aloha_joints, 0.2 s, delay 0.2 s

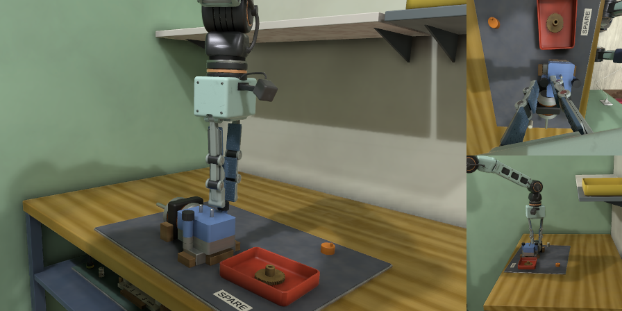R joints 3 33 30 90 -18 62 -75, 535 162 105, 0 0 -100, -96 -28 0, 27. Torso joints 301. Base. Camera 95 -313 288, 68 71 -19, 72 -69 3
[0.054, 0.576, 0.517, 1.570, -0.314, 1.080, -1.311, 0.20, 0.301, 0.000, 0.000, 0.000]

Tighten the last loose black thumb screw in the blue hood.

[0.179, 0.631, 0.706, 1.576, -0.448, 1.100, -2.099, 0.20, 0.301, 0.000, 0.000, 0.000]
